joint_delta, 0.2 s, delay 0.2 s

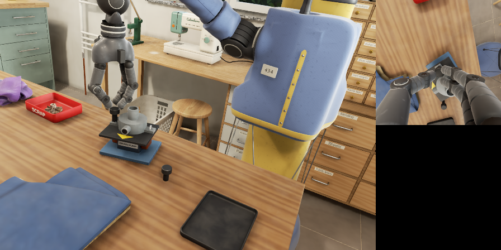R joints 137 37 -131 103 -73 32 -16, 753 -293 952, 0 -1 -100, -96 28 0, 9, tips 0 -17 176, 15 15 178, -15 15 178. Torso joints 460. Camera 1272 257 1285, -77 -45 -46, -55 83 11

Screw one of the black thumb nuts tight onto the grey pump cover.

R529479452506546519048499t500501500i500500500m500500500 T499
